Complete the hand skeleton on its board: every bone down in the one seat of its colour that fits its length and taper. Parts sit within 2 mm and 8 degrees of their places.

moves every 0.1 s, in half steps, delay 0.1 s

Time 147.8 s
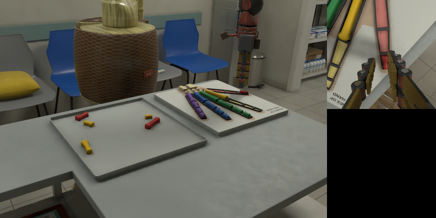C523 R572594543500600500532500595027e514445584

R407490463500536500500
R403494462500538500500
R403496462500538500500
R401498462501538502500
R402496460501538502500
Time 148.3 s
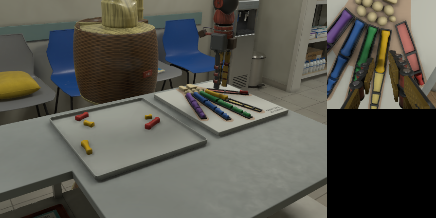C523 R547593534501600500562499579027e501440579

R403498462501538502500
R403496462498538501500
R403498464498538501500
R403496462499538502500
R403498462501538502500
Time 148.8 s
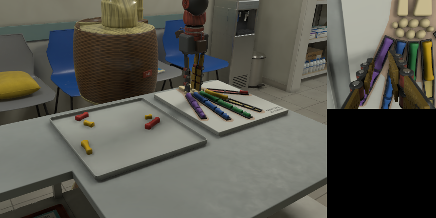C523 R522593524501600500585499553027e487437573

R403496462501538502500
R403496464499538502500
R403496464499538502500
R403498464499538502500
R403498464499538502500
